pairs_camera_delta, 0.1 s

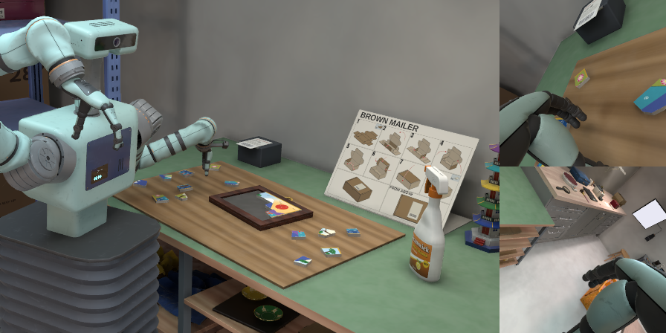R -286 -52 1265, -4 95 32, 90 18 -40, 81, tips 13 -10 103, 18 89 104, 3 90 105. L -157 12 2457, -4 95 31, 6 31 -95, 60, tips 13 -3 105, 18 -75 105, 3 -75 105. Base. Camera 874, 5 -95 -32

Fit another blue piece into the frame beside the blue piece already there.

R: position x=+0 y=+0 z=+0 rotation rx=+0.0 ry=+0.0 rz=+0.1 | L: position x=-22 y=-8 z=+27 rotation rx=+0.8 ry=-8.7 rz=-2.3 grip=+1 thumb thumb_x=+0 thumb_y=+0 thumb_z=+0 index index_x=+0 index_y=-1 index_z=+0 middle middle_x=+0 middle_y=+0 middle_z=+0 | base forward=+0 left=+0 turn_left=+0.0
